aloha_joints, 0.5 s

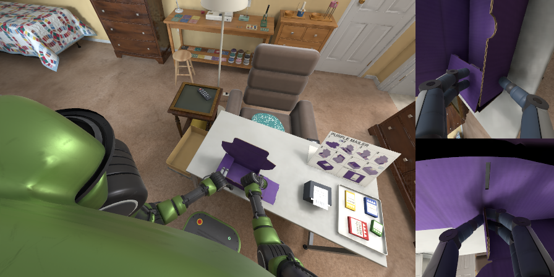R joints -26 1 70 -47 -72 -39, 507 -116 742, 47 7 -88, -4 100 6, 0, tips 0 -7 145, 12 7 144, -12 7 146. L joints -30 -14 92 -4 -72 30, 429 83 777, 73 -1 -69, -69 2 -73, 51, tips 0 34 146, 12 -35 147, -12 -34 146. Torso joints 721. Base. Camera 92 31 1713, 49 24 -84, 44 -90 0
[-0.529, -0.245, 1.607, -0.065, -1.265, 0.529, 0.41, 0.000, 0.034, 0.146, 0.012, -0.035, 0.147, -0.012, -0.034, 0.146, -0.460, 0.020, 1.223, -0.819, -1.255, -0.681, 0.00, 0.000, -0.007, 0.145, 0.012, 0.007, 0.144, -0.012, 0.007, 0.146, 0.721, 0.000, 0.000, 0.000]

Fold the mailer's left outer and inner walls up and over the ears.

[-0.456, -0.172, 1.605, 0.024, -1.523, 0.381, 0.40, 0.000, 0.034, 0.146, 0.012, -0.035, 0.147, -0.012, -0.032, 0.146, -0.462, 0.025, 1.196, -0.827, -1.241, -0.668, 0.00, 0.000, 0.012, 0.135, 0.012, -0.006, 0.140, -0.012, -0.006, 0.139, 0.720, 0.000, 0.000, 0.000]
